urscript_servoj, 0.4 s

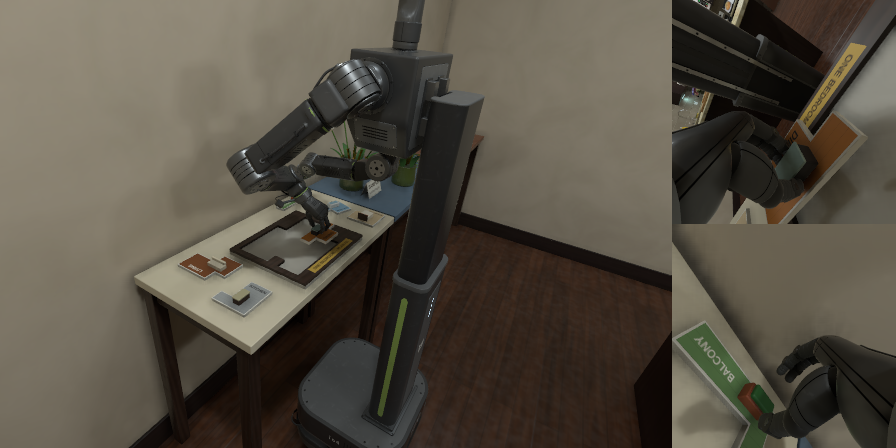R joints 8 -4 -1 75 -31 -42 8, 543 -228 59, 9 -37 -92, 100 2 9, 44, tips 13 11 105, 20 68 106, 5 67 105, -9 34 55, -18 33 50. L joints 45 25 -95 91 89 -68 -126, 259 11 81, 0 -32 -95, 100 0 0, 19, tips 12 -22 104, 20 -53 106, 5 -53 105, -8 -36 47, -18 -35 43. Torso joints 921. Base. Camera -329 949 712, 43 -77 -48, -85 -52 8
servoj([0.1456, -0.0656, -0.0224, 1.3033, -0.5388, -0.7412, 0.1374]) # right
rq_move(116) # right
set_thumb([0.013, 0.011, 0.105]) # right
set_index([0.020, 0.068, 0.106]) # right
set_middle([0.005, 0.067, 0.105]) # right
set_ring([-0.009, 0.034, 0.055]) # right
set_little([-0.018, 0.033, 0.050]) # right
servoj([0.7770, 0.4285, -1.6604, 1.5943, 1.5580, -1.1881, -2.1908]) # left
rq_move(195) # left
set_thumb([0.012, -0.022, 0.104]) # left
set_index([0.020, -0.053, 0.106]) # left
set_middle([0.005, -0.053, 0.105]) # left
set_ring([-0.008, -0.036, 0.047]) # left
set_little([-0.018, -0.035, 0.043]) # left
set_torso([0.921])
set_base([0.000, 0.000, 0.0000])

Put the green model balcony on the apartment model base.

rq_move(114) # right
servoj([0.7628, 0.4145, -1.6640, 1.5553, 1.5537, -1.1807, -2.2172]) # left
rq_move(241) # left
set_thumb([0.015, -0.041, 0.098]) # left
set_index([0.018, -0.043, 0.102]) # left
set_middle([0.004, -0.045, 0.102]) # left
set_base([0.000, 0.000, -0.0001])
